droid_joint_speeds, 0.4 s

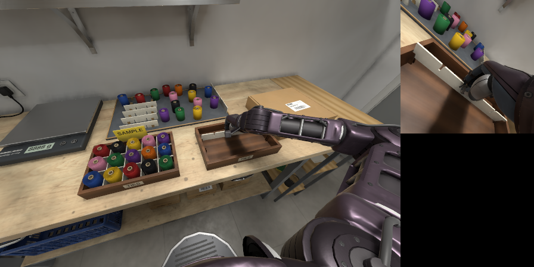R joints 80 74 -87 130 42 -67 68, 470 -245 51, 14 -2 -99, 99 -3 14, 0, tips 12 34 103, 20 43 105, 5 44 105, -9 36 47, -18 35 43. Torso joints 638. Base. Camera 128 -25 459, 66 -18 -73, -27 -96 0

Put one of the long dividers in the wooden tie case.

[-0.06, -0.03, -0.03, -0.05, -0.05, 0.03, 0.01, 1.00, 0.000, 0.000, 0.000, 0.000, -0.004, -0.002, 0.000, 0.000, 0.000, 0.000, 0.000, 0.000, 0.000, 0.000, 0.000, 0.000, 0.000, 0.000, 0.000]
